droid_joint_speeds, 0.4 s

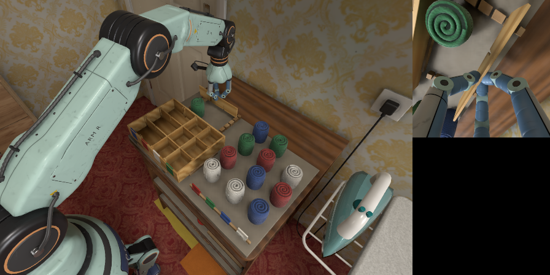R joints -24 51 56 -4 65 17, 585 269 104, 0 0 -100, 99 15 0, 0, tips 0 -10 146, 6 4 145, -4 5 145. Torso joints 262. Base. Camera 169 -284 684, 35 54 -77, 83 -56 -1

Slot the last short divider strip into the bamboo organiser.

[-0.08, -0.38, 0.34, 0.00, 0.05, 0.63, 0.80, 0.000, 0.000, 0.000, 0.000, 0.000, 0.000, -0.002, -0.001, 0.002, 0.000, 0.000, 0.000, 0.000]
